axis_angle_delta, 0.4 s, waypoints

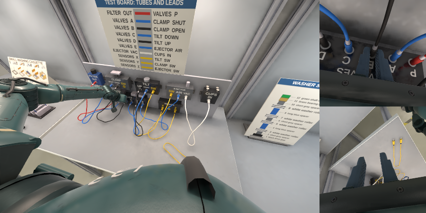R 261 -436 281, 19 34 -92, -88 47 -1, 28. L 596 414 70, 58 0 -82, -1 100 0, 13. Base. Head 15 45. Camera 108 22 590, 68 18 -71, 26 -97 0

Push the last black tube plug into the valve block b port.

right position: 0.0 0.0 0.0; rotation: -0.53 0.83 -0.19 0.3
left position: -0.1 -0.2 0.1; rotation: 0.11 -0.95 -0.30 0.5; gripper: 2.8
